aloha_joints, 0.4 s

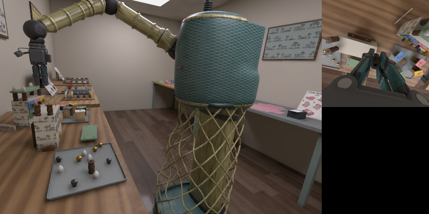R joints 123 22 34 83 -48 -59 35, 867 -192 278, -1 -1 -100, -4 -100 1, 16. Torso joints 804. Base. Camera 719 800 394, -45 -86 -25, -89 45 6
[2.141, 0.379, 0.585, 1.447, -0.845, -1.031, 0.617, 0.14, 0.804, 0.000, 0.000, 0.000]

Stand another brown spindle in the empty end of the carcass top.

[2.134, 0.377, 0.581, 1.445, -0.849, -1.021, 0.615, 0.00, 0.804, 0.000, 0.000, 0.000]
